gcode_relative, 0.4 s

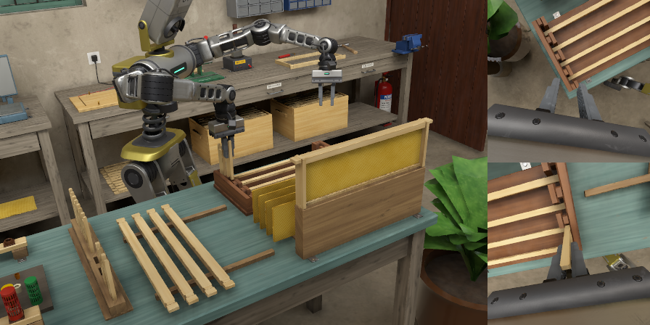R 349 -145 163, 0 0 -100, -64 -77 0, 9. L 602 222 240, 5 -29 -96, -98 -17 0, 30. Base. Camera 965 -1463 801, -36 83 -42, 93 37 -6

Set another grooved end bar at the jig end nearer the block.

T1 G91 G1 X0.1 Y0.0 Z-26.9 A0.0 B0.0 C0.0 S0.0
